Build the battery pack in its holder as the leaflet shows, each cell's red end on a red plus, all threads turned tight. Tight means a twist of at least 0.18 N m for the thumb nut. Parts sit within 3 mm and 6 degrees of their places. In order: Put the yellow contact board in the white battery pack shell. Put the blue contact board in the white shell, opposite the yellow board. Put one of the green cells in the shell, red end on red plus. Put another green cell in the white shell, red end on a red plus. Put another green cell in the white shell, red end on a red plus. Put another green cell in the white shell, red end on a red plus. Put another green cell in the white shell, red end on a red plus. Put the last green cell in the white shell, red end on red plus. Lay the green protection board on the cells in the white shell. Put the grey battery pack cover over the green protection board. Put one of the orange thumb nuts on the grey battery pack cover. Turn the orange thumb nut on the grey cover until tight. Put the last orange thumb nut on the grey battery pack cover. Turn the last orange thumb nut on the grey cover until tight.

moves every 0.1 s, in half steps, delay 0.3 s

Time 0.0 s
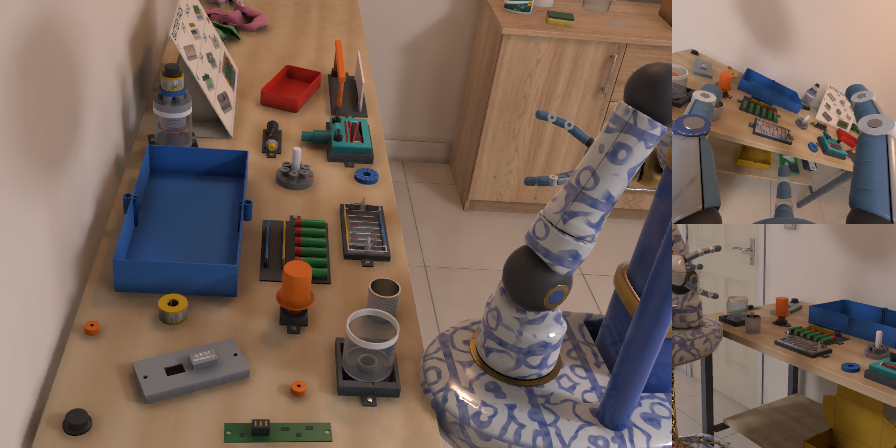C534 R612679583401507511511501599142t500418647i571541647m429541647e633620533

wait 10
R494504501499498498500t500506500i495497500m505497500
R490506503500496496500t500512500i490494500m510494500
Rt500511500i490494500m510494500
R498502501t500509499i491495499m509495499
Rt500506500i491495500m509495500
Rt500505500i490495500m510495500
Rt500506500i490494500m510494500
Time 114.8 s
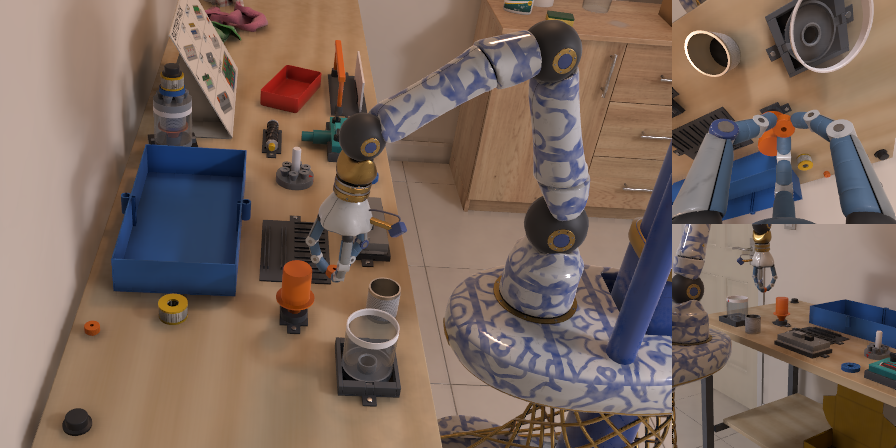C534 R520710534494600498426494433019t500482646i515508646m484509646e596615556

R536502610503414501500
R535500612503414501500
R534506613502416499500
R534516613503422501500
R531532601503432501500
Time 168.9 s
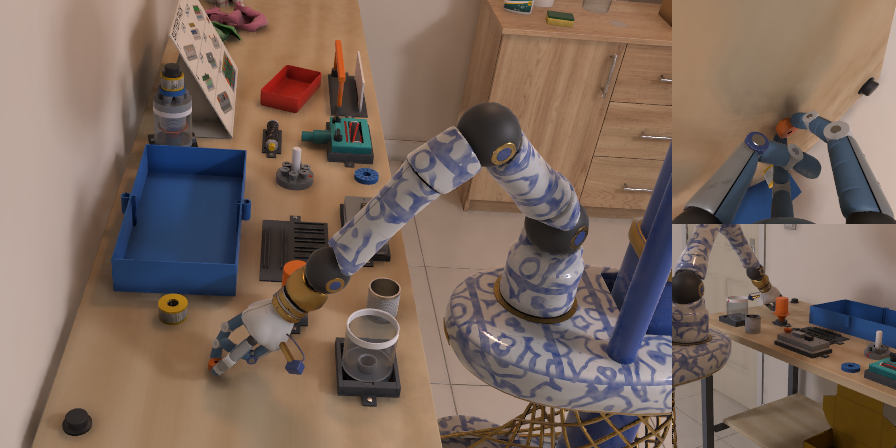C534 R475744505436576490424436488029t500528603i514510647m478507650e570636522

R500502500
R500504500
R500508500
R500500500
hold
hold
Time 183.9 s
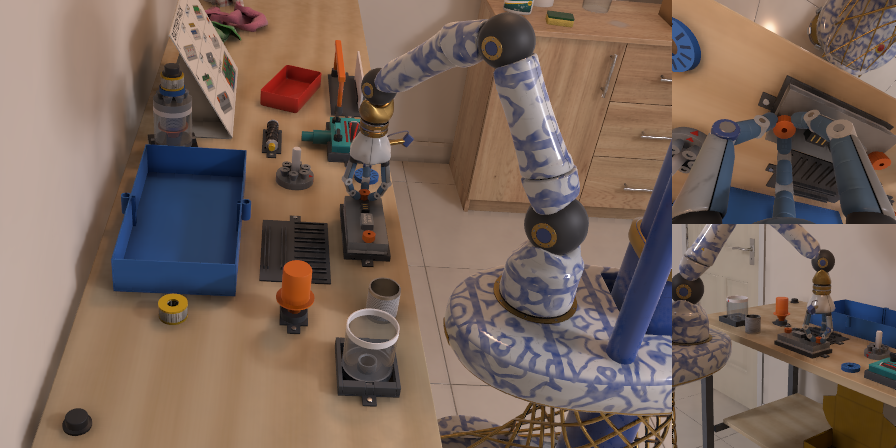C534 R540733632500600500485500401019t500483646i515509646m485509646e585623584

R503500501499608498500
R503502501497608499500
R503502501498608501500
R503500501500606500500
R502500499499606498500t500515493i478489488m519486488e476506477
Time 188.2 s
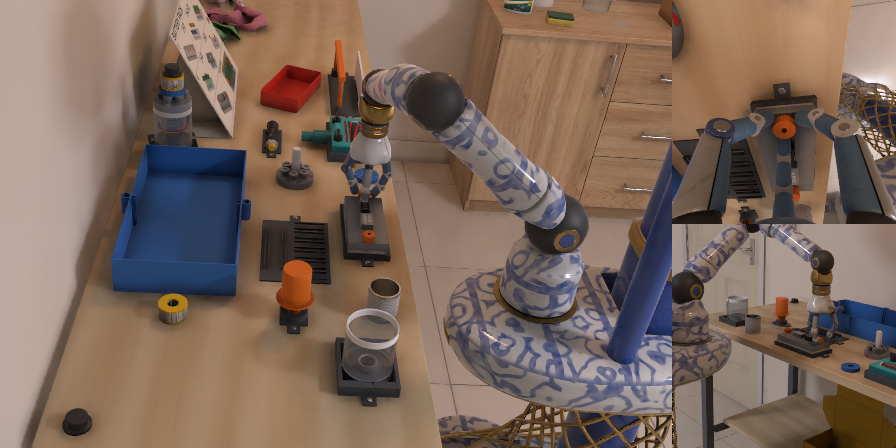C534 R540733632499600500583501444029t500477647i520512646m481511647e554641557

R503494501502434499500
R502494499503402501500
R499494498500384500500
R500494500500380500500
R500496500502380499500
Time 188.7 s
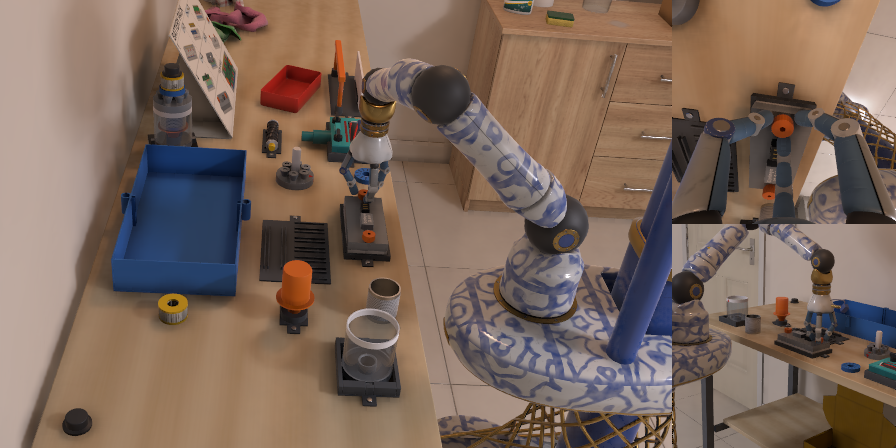C534 R540732632500600501597500477029t500477647i520511646m480511647e556639558

R500496500502380499500
R500498500500380500500t500499500
R500498500500378500500e527482523
R500500500500378500500
R500500500500380500500
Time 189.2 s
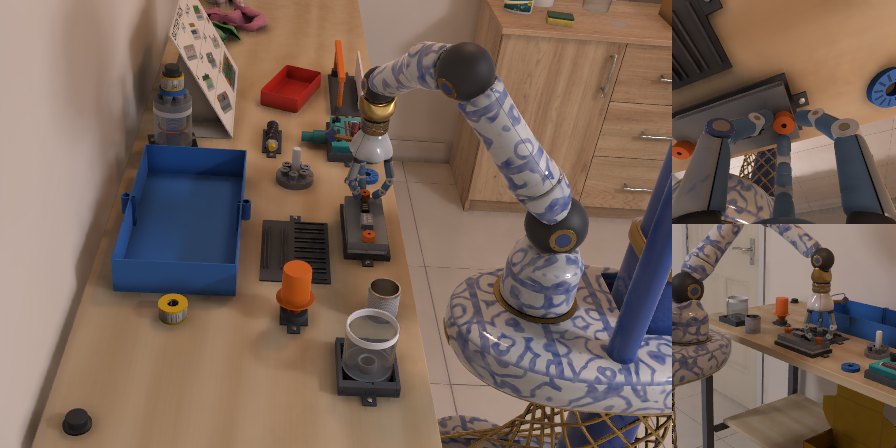C534 R540731632500600501565499576030t500477647i520511646m480511647e566630565

R501498502500380500500
R500498500501380502500
R500500500501380502500
R500500500502380499500
R500500500502380499500
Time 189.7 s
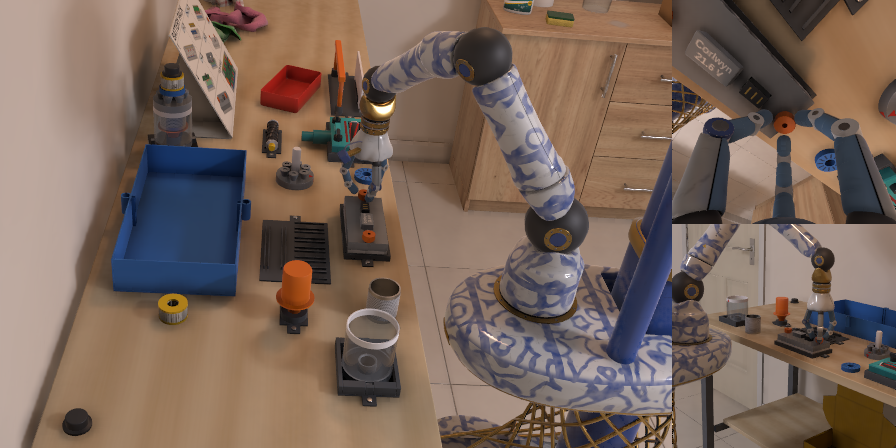C534 R540731632500600500460500591030t500476647i520511646m480511647e573626571

R500498500500380500500
R502500499500380500500
R500500500502380499500
R500498500502380499500
R500498500500380500500e512498511
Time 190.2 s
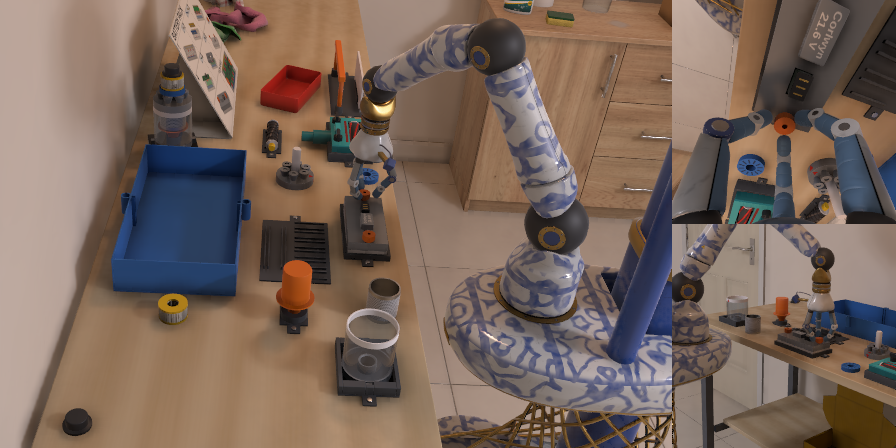C534 R540731632500600500400500504030t500476647i520511646m480511647e579624577

R500500500501380502500
R500500500501380502500
R500500500502380499500
R500502500502382499500
R500502500500396500500
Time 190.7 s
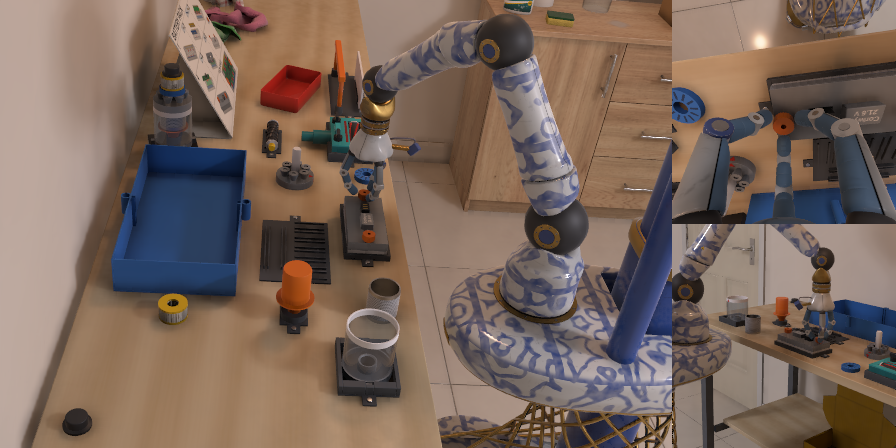C534 R540732632500600500452500412030t500476647i520511646m480511647e584623581

R500502500501418502500
R500502500501450502500
hold
hold
R500500500500504500500t500502500i499500500m501499500
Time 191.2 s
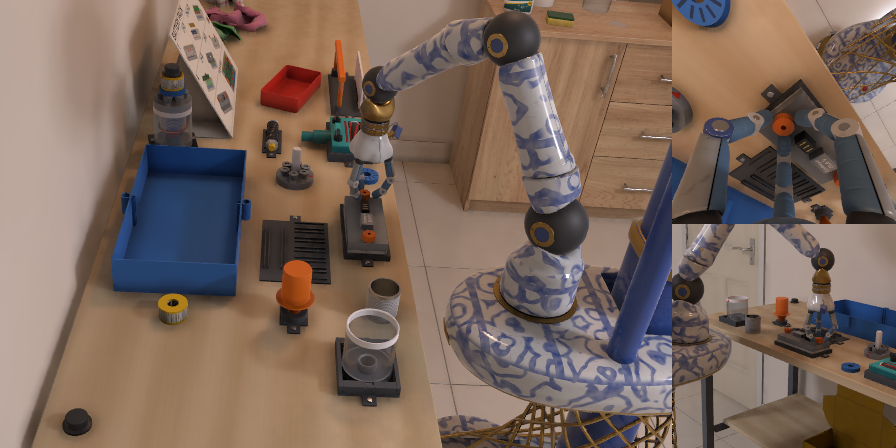C534 R540732632500600500541500409030t500476647i520511646m480511647e587623585

R500500500500508500500t500505500i496498500m504498500
R500500500500516500500t500505500
R502500499500524500500t500505500i496498500m505498500
R502500499500538500500t500501500i496498500m501500500
R500500500499554498500i496497500
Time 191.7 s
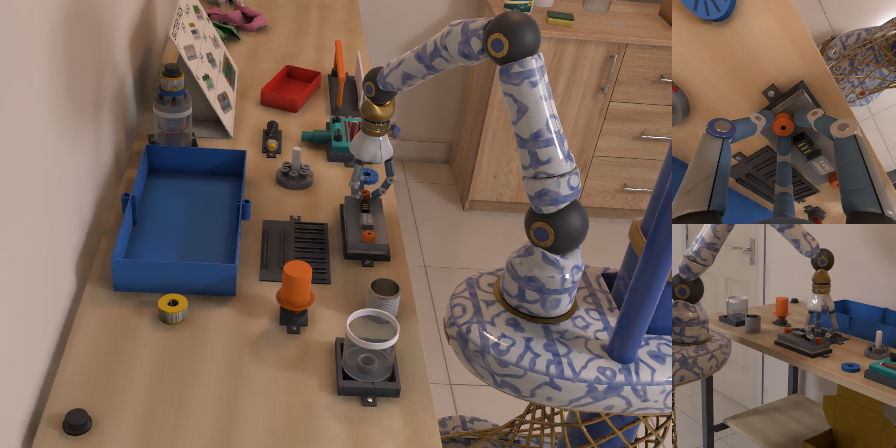C534 R540732632500600500540500409026t500479647i518511646m482510647e587623585

R500500500497578499500t500508497i493496497m508494496
R500500500498596501500t500514494i486492492m516489491
R500500500500606500500t500518491i480490487m522486487
R500500500499608498500t500518491i480489487m522485486
R500500500499608498500i480490487
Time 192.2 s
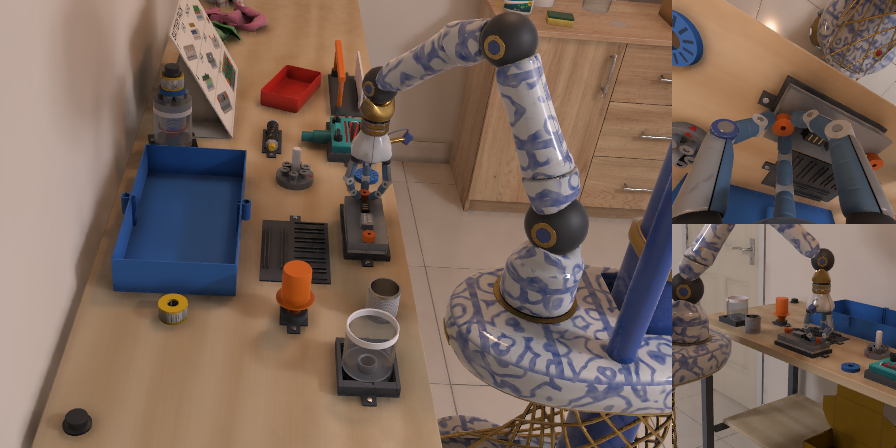C534 R540732632500600500490500401021t500481647i515508647m484511647e586623584

R500500500500608500500
R501500502500608500500m521484486e480504480
R501500502498610501500
R501500502498610501500
R501500502498608501500
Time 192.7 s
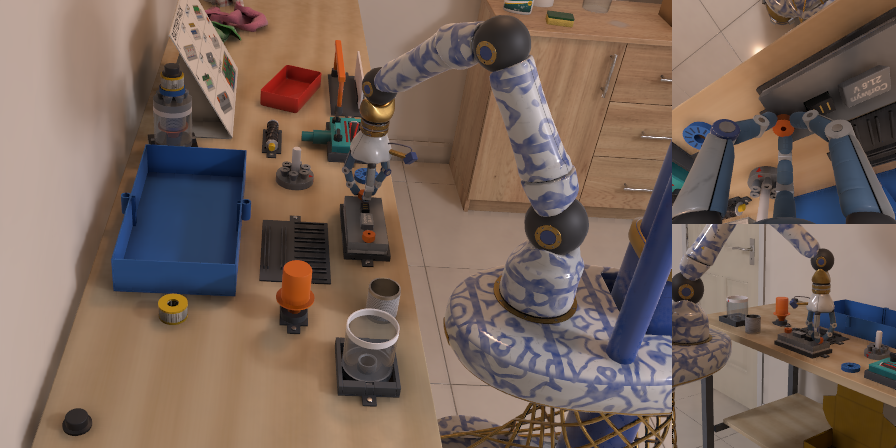C534 R540732632500600501411500454019t500482646i515508646m485511647e582623580

R501500502499608498500
R501500502499608498500
R501500502498608501500
R503500501498608501500
R503500501500608500500i478490487m519484487e475512476
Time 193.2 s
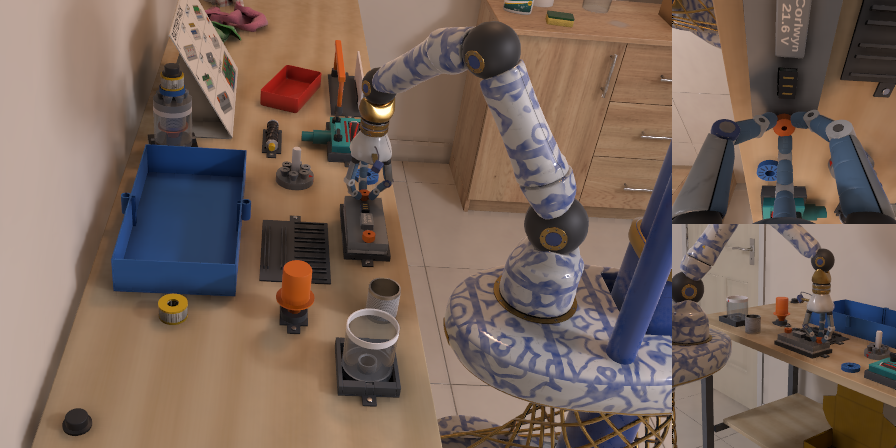C534 R540732632500600500414500550019t500483646i515509646m485510646e577624575

R503500501500608500500
R503500501500608500500
R503500501497608499500
R503500501498610501500
R503500501500610500500
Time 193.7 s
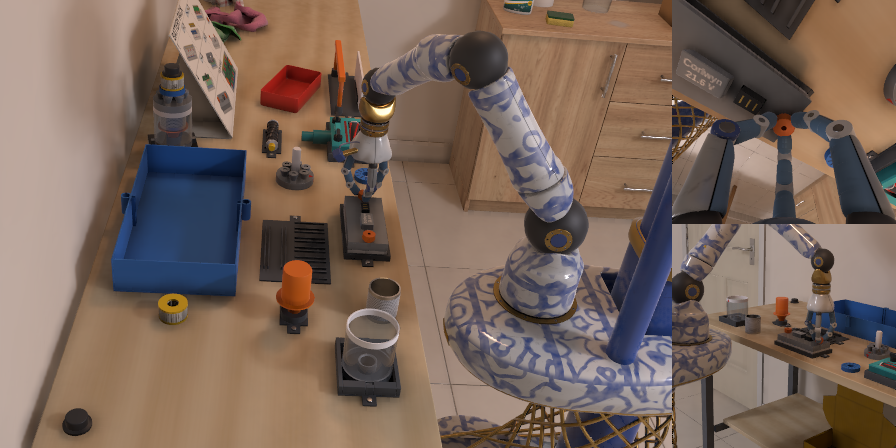C534 R540732632500600501495499600019t500482646i515509646m485510646e571627570

R503502501500608500500
R502502499498608501500e465524475
R502500499497608499500
R502502499499608498500
R502502499500608500500
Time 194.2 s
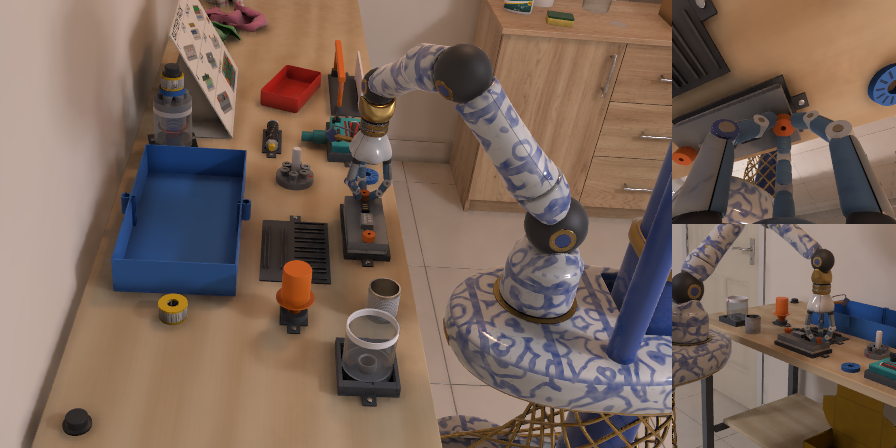C534 R540732632500600500582500558019t500482647i514509646m484509646e565631564

R502500499500604500500
R502500499500588500500i480490488m521487487
R500502500500566500500
R500502500500536500500
Rt500512495i487493493m515491492
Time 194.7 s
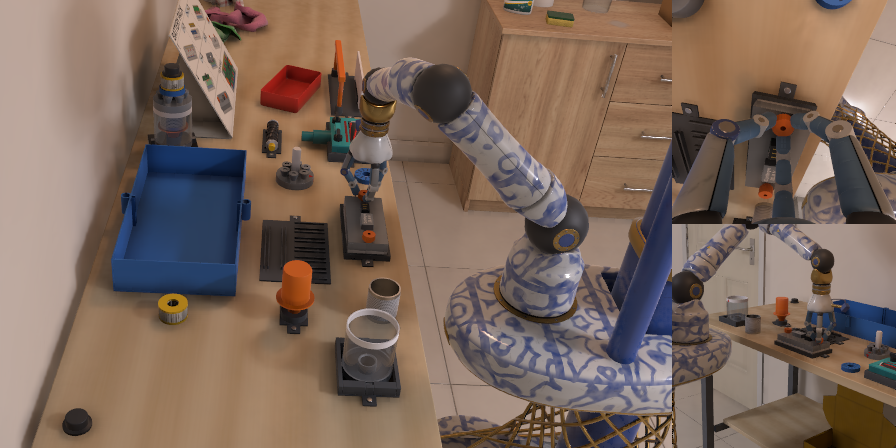C534 R540732632500600500593500464019t500482647i514509646m484508646e557638558

Rt500514493i485491491m517489490
Rt500515492i483490489m520488488
R500500500t500513494i486492492m516490491
R500500500500496500500t500504499i495497498m506497498
R500500500500490500500t500499500i501500500m499500500
R500502500500480500500t500499500i501501500m499501500
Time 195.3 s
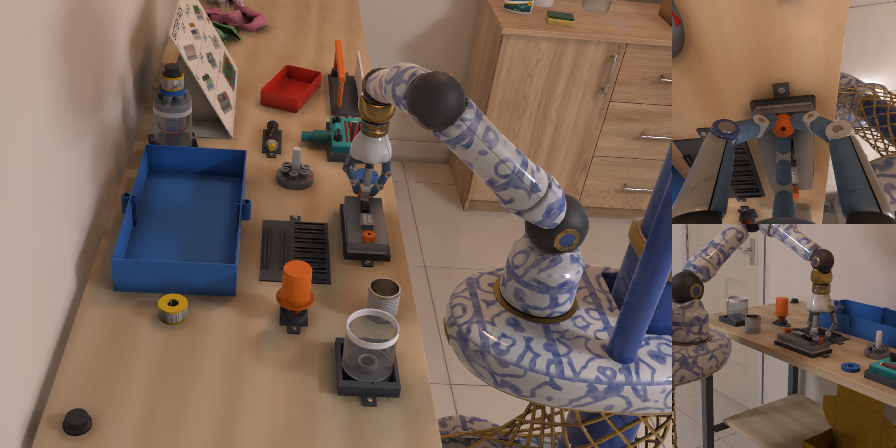C534 R540732632500600501583500444019t500482646i514509646m484509646e554641556

R500502500500466500500t500498500i502501500m499501500
R500500500500432500500t500498500i502501500m498501500e515486512
R501496502502400499500t500497500i503501500m497502500
R500494500502384499500
R500494500500380500500m499501500
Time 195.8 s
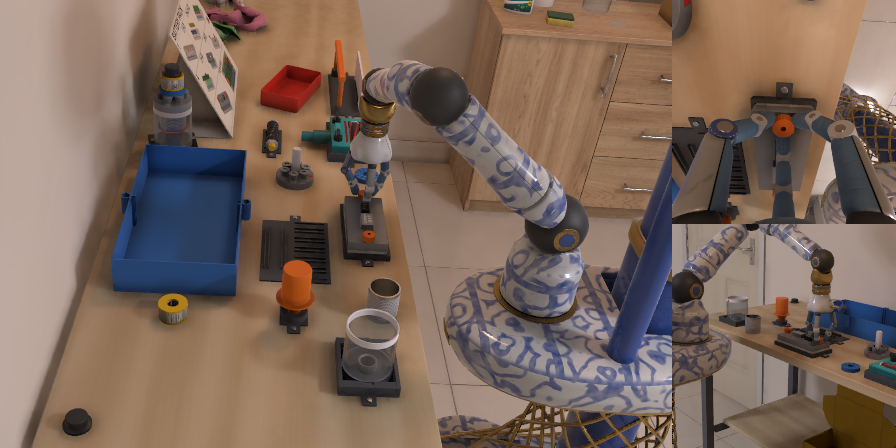C534 R540733632500600500593500463024t500479647i516511646m481510647e556639557

R500496500500378500500i502500500
R500498500500380500500
R500498500502380499500
R500498500503380501500
R500500500500380500500
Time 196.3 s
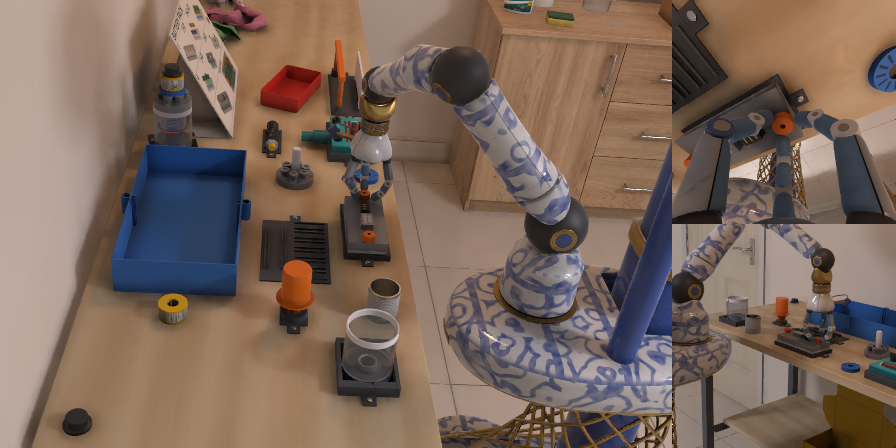C534 R540732632500600500577500564030t500477647i519512646m479511647e564632563

R500500500500380500500
R500500500500380500500e522488519
R502498499500380500500
R500500500502380499500
R500498500502380499500
